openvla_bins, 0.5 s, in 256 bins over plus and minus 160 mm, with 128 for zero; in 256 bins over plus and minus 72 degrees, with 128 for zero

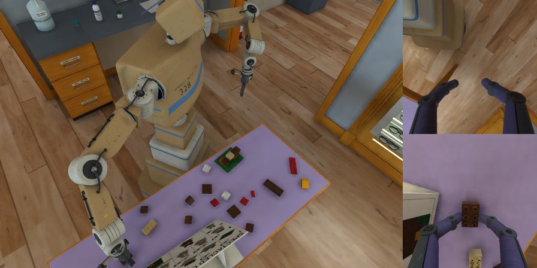R -303 492 1011, -2 60 80, -76 -53 38, 25, tips 0 -20 145, 0 21 146. L 248 -258 1511, -2 60 80, 27 -77 58, 43, tips 0 31 146, 0 -29 147. Base. Camera 1861, 2 -60 -80

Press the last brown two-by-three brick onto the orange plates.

179 74 141 128 129 128 20 128 128 128 128 128 128 128 128 128 128 128 128 89 128 128 128 128 128 128 128 128 128
